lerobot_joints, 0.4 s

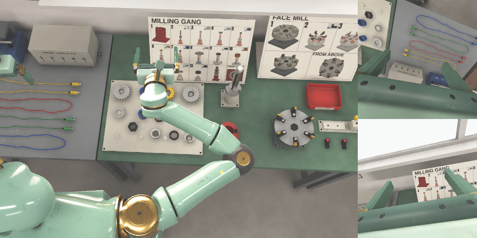R joints 88 67 -71 128 46 -79 -86, 570 -297 404, 97 -4 -23, -4 -100 1, 110. L joints 135 28 -109 85 163 -116 91, 481 156 415, 0 0 -100, 0 100 0, 110. Torso joints 357. Base. Camera 11 -350 1301, 34 0 -94, -5 -100 -1
{"right_j1.pos": 87.7, "right_j2.pos": 67.5, "right_j3.pos": -71.5, "right_j4.pos": 128.1, "right_j5.pos": 45.9, "right_j6.pos": -79.1, "right_j7.pos": -85.7, "right_grip.pos": 100, "left_j1.pos": 135.5, "left_j2.pos": 28.5, "left_j3.pos": -109.3, "left_j4.pos": 84.9, "left_j5.pos": 162.6, "left_j6.pos": -116.2, "left_j7.pos": 90.7, "left_grip.pos": 100, "t1.pos": 356.9, "forward.pos": 0.0, "left.pos": 0.0, "turn_left.pos": 0.0}

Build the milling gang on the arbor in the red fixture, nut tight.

{"right_j1.pos": 81.5, "right_j2.pos": 68.4, "right_j3.pos": -65.1, "right_j4.pos": 127.4, "right_j5.pos": 73.9, "right_j6.pos": -104.0, "right_j7.pos": -75.9, "right_grip.pos": 100, "left_j1.pos": 135.6, "left_j2.pos": 28.4, "left_j3.pos": -109.3, "left_j4.pos": 84.8, "left_j5.pos": 162.7, "left_j6.pos": -116.3, "left_j7.pos": 90.8, "left_grip.pos": 100, "t1.pos": 356.3, "forward.pos": 0.0, "left.pos": 0.3, "turn_left.pos": 0.0}
